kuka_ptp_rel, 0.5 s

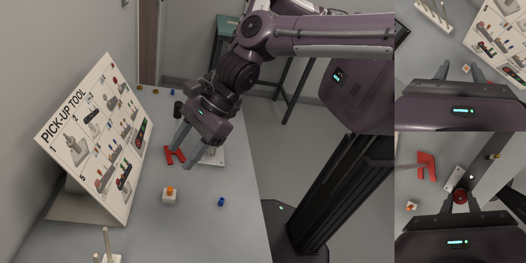R joints 108 9 -113 88 -71 18 48, 486 -5 113, 0 0 -100, -86 -51 0, 33. L joints 126 26 -129 93 -66 1 -1, 621 207 209, 44 22 -87, 44 -90 0, 52. Torso joints 740. Base. Camera 684 591 584, -18 -77 -62, -98 11 14

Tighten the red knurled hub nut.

R: PTP_REL {A1 -0.29, A2 0.07, A3 0.45, A4 0.07, A5 -0.61, A6 -0.65, A7 58.69}
R: GRIP(24.0)
L: PTP_REL {A1 0.01, A2 -0.03, A3 0.01, A4 -0.08, A5 -0.02, A6 0.06, A7 -0.05}
